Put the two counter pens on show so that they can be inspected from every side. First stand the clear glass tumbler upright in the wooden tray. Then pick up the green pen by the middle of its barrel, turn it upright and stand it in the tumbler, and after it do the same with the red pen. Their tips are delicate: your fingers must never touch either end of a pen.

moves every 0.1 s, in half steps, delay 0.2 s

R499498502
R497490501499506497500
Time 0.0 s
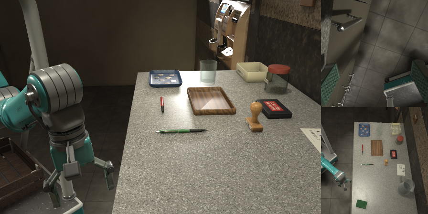C525 R460600352509599496408507462096

R495476501499514495500
R495456509498530487500
R498434520499548478500
R505424534502562473500
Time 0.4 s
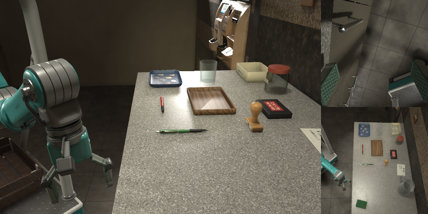C525 R460595353514599493404512474096

R518422551507568469500
R530432567512570468500
R538442577520570470500
R543452580526568472500
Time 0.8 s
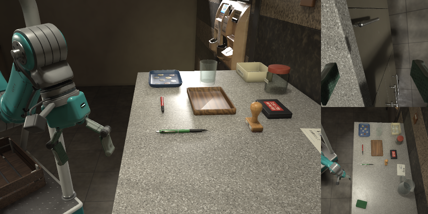C525 R464578364531594486409534524096

R545460583530568469500
R547466584533566469500
R549470586536564471500
R549474586540562473500
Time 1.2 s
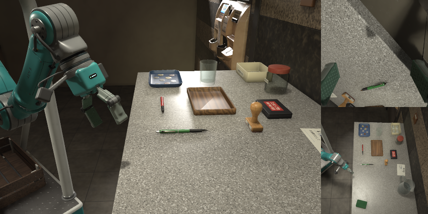C525 R474569382545588486444540573096

R548478587544562473500
R548480587546560474500
R549482586549558476500
R549482586553556478500
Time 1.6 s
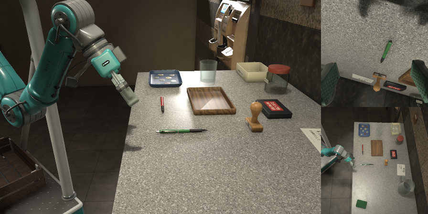C525 R485565401557582489493518598096

R550484588555554479500
R550486588557552483500
R548488587560552485500
R546490586561550488500
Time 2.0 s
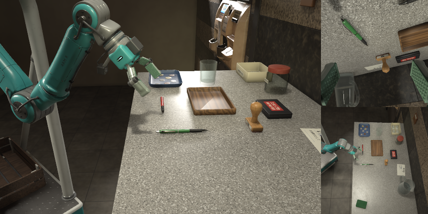C525 R497562421565576496534476591096

R546490586562548491500
R546490586563548492500
R548492587564548494500
R548492587567546498500
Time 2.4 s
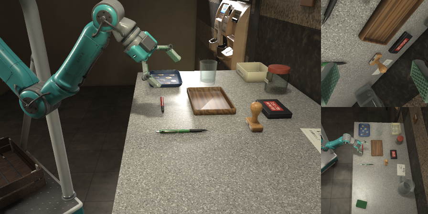C525 R508560440571570504559437550096

R545492588567544501500
R543494587565542504500
R544494585566542507500
R544496585568542508500
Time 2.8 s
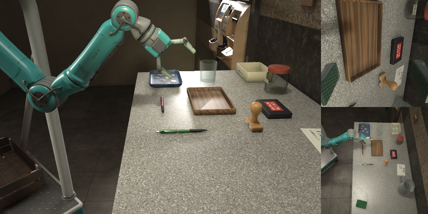C525 R519559460573567514568427492096

R543498587568542511500
R544496585566540514500
R544498585567540517500
R542500581564538518500
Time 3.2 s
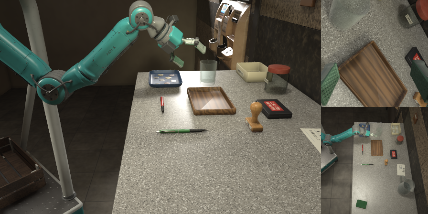C525 R531559482573563525560457433096

R539502575559534519500
R531502556546526516500
R519504535530516509500
R508500514514510504500
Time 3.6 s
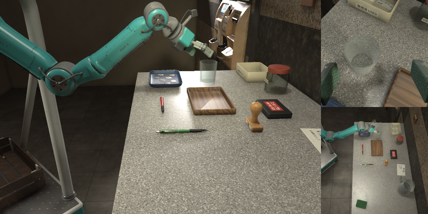C525 R539561495572562532546493411096

R500498504506504501500
hold
hold
hold
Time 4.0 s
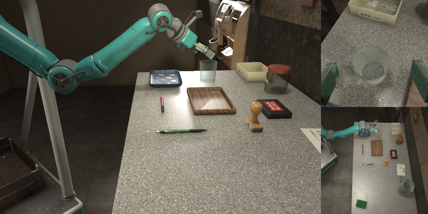C525 R541561498572561534542501409096

hold
hold
R495494497
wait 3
R502502504
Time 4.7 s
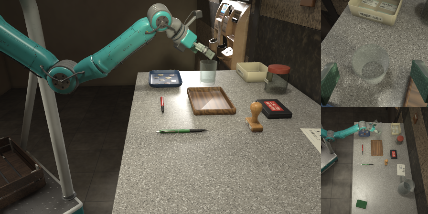C525 R540561497572561534542501409096

R506512509
R514528515498500499500
R521544520
R519554519
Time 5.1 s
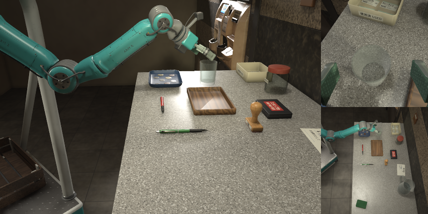C525 R543565499572561533542500409096

R513556513
R508546507500498500500
R503530502
R500518500
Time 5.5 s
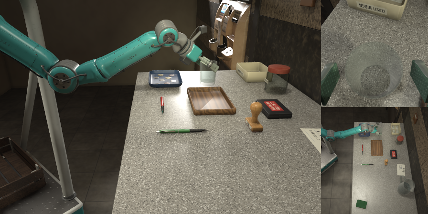C525 R547577502572561534543500410096

R497510501
R497502501
hold
hold
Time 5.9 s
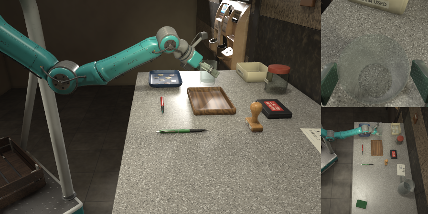C525 R547580502572561534543500410096

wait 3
R497494501
hold
R497496501
hold
hold
R497496501500500500460
R497496501500500500460
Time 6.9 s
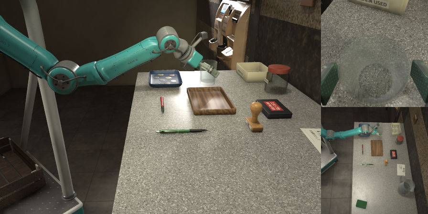C525 R547580503572561534543500410096

R497496501499500497460
hold
R498496499500500500460
R498496499500500500460
R497496501500500500460
R497498501500500500490
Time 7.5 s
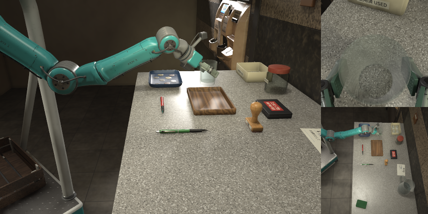C525 R547580502572561534543499410064

R497498501500500500490
R496498500500500500490
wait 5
R498486499
R498474499
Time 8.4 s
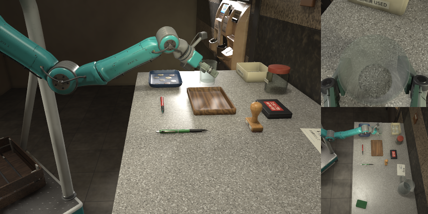C525 R547580503572561534543499410064

R497450501
R497438501
R497446501
R497464501
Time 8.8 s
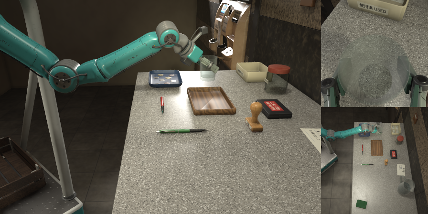C525 R547572503572561534543499410064

R497480501
hold
hold
R496494488
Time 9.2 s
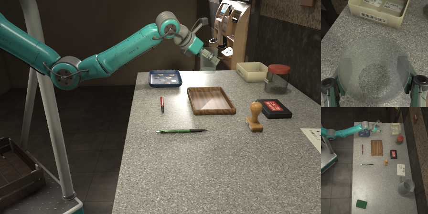C525 R547568503572561534543499410064

R493494473
R492496448500502500500
R490496428500506500500
R487494413500512500500
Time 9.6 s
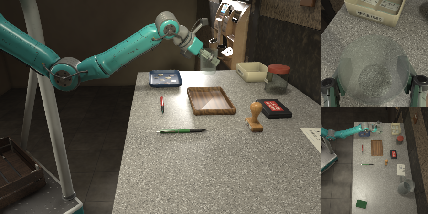C525 R546568496572561533542499409064

R487496401500516500500
R486496396501518498500
R485496397501520498500
R488500404500518500500
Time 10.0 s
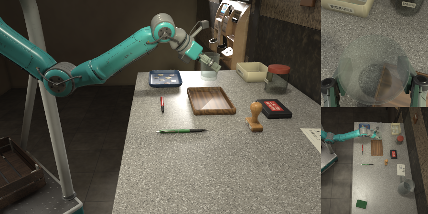C525 R544568475575560525532500405064

R489508414500514500500
R489516433
R491520457498502499500
R495518478
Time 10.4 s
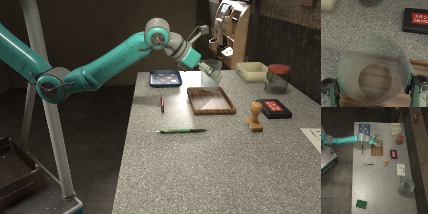C525 R542571455578560518522500403064

R498512492
R497504498500502500500
hold
hold
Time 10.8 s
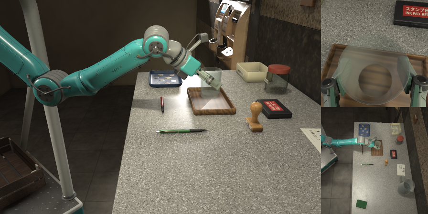C525 R541574453578560517522500402064

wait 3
R499496502
hold
hold
R497494501
hold
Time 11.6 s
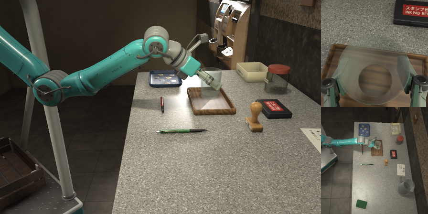C525 R542574453578560517521500402064

R497496501
R496500500
R496504500499498502500
R496506500
R497506501
R497508501
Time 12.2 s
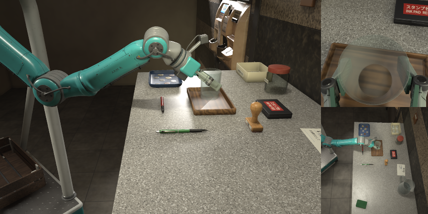C525 R541575453577561517522499403064

R497506501
R496506500
R496506500
R497506501
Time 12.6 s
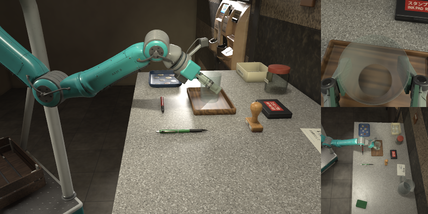C525 R541578454577561517522499403064

R497506501
R497496501
hold
hold
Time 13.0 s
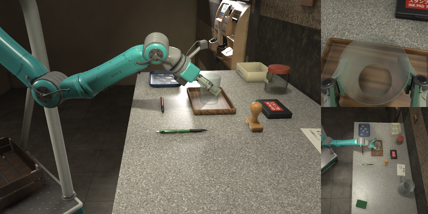C525 R541579453577561517522499403064

hold
hold
hold
R498496499500500500532
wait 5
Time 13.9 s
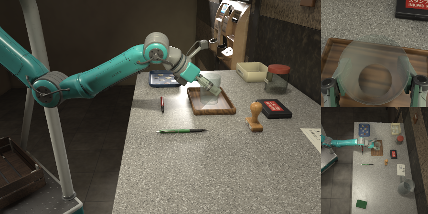C525 R541579453577561517522499403078

hold
hold
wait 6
R494492499
R488486497
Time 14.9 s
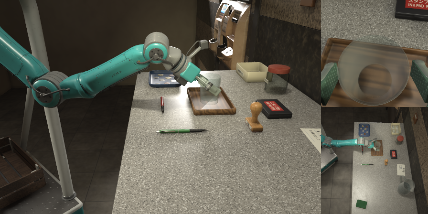C525 R541579453577561517522499403096

R477472495
R466460491
R450454482500504500500
R437458469502508501500
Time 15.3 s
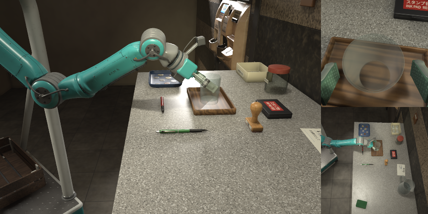C525 R535572451577561517522499402096

R428474445502508501500
R424492424501508503500
R429504413501510503500
R438512405499510502500
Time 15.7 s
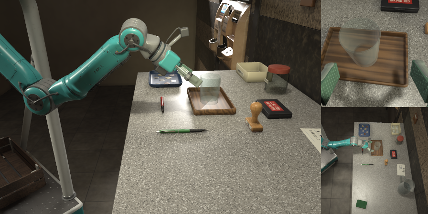C525 R520568438578562512515500401096

R449518399499508502500
R460520399501508503500
R474524403501510503500
R484524414499508502500
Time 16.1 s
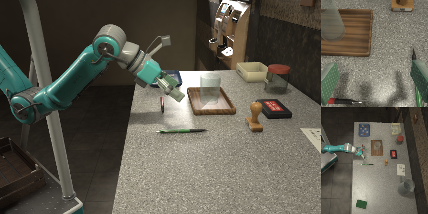C525 R511572419578563507509500400096

R492522432499506502500
R497520454500506500500
R501516475
R499510490
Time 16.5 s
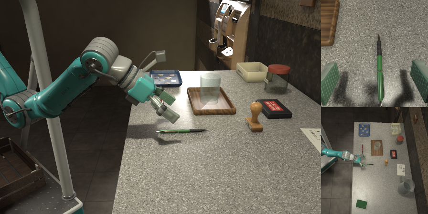C525 R509578403577563503504500400096

R498504496
hold
hold
hold
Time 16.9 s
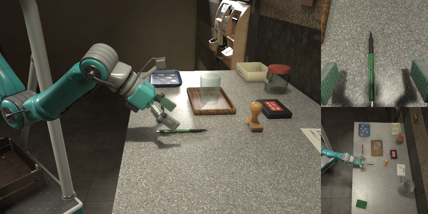C525 R509580401577563503503500400096

hold
hold
R500496504
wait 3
R499504502500500500460
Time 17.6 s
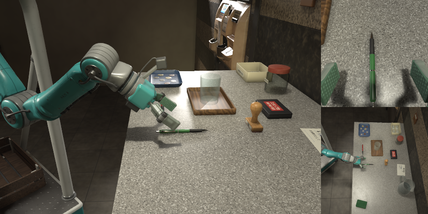C525 R509580402577563503503500400096

R500510504500500500460
R501520505499500502460
R503528507
R501526505500500500460
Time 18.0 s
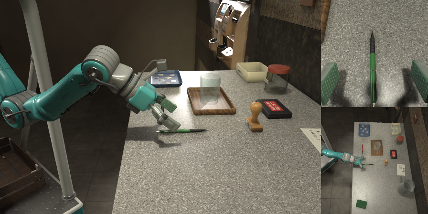C525 R510583402577564503503500400089

R498516503500500500460
R497508501500500500473
R497504501
hold
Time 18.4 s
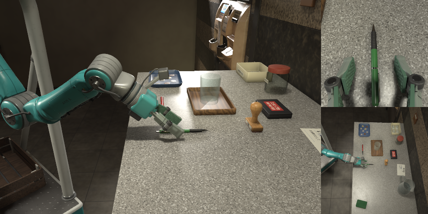C525 R510588403577564503503500400055

hold
hold
hold
hold
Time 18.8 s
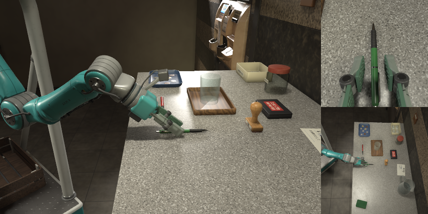C525 R510588403577564503503500400028

hold
hold
hold
R498496499
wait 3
R497498501498500499472
hold
R499498502500500500500
hold
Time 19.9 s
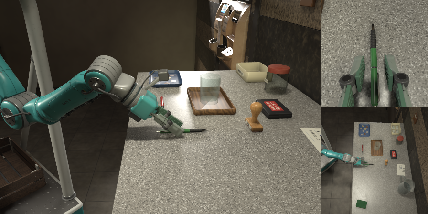C525 R510588403577564502503499400028

hold
hold
hold
hold
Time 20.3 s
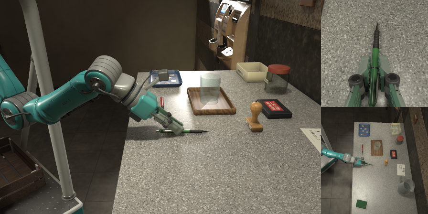C525 R510588403577564502503500400010

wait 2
R497490501
R498482499497498501500
R500470496485486502500
R501460494469474505500
R507452500455462508500
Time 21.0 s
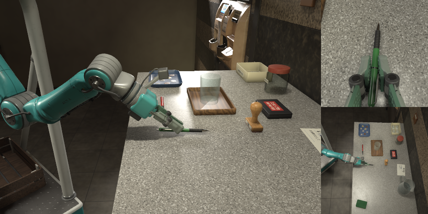C525 R510586403576564503506497400010

R512448507447454510500
R517448515445452509500
R519448519445452509500
R523448521445450509500
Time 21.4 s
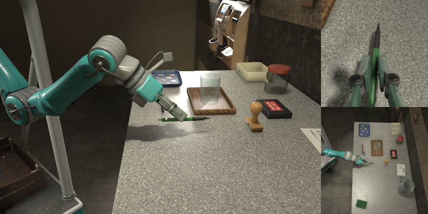C525 R512575403572570501536465414010

R527446525447450510500
R529446529449450511500
R529448534449448511500
R531448537449446511500
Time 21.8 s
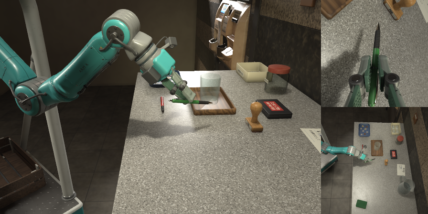C525 R518564408566575498566441454010

R532448543451446512500
R532450547451448512500
R534452553451446512500
R535454558451446515500
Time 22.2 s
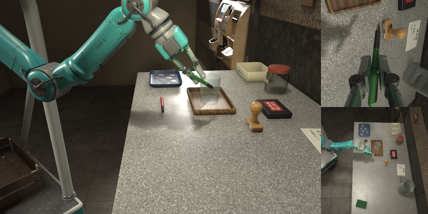C525 R526553417560580494580440509010

R533456562453446516500
R531460568454444514500
R531466572456444515500
R528476578455444517500
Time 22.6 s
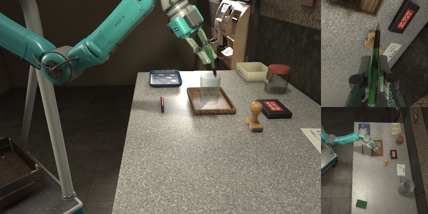C525 R534544430554583488571463560010

R524486577457446516500
R516502563463452515500
R508514545471462513500
R502514527481474508500
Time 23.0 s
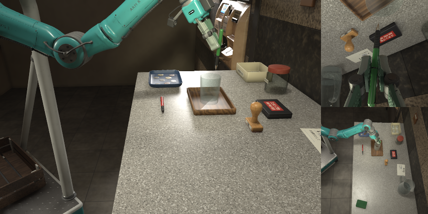C525 R541540447550585482540496591010

R501508514489484503500
R498502503495494501500
R497498501
hold
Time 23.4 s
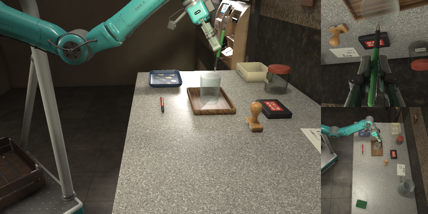C525 R542544452548585479523510597010

hold
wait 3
R495496497
hold
hold
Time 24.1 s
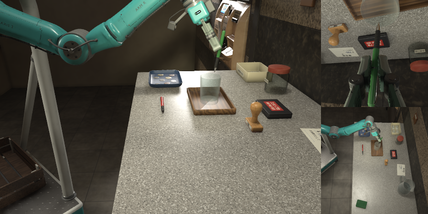C525 R542544452548585479524511597010

hold
R495504501
R495514501500498500500
R493530503
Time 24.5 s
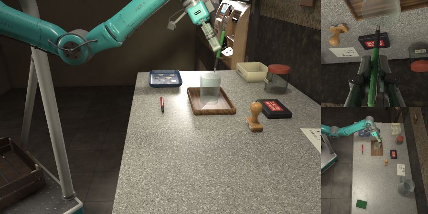C525 R541545452548585479523511597010

R491542504
R489552503
R489558503
R489552503
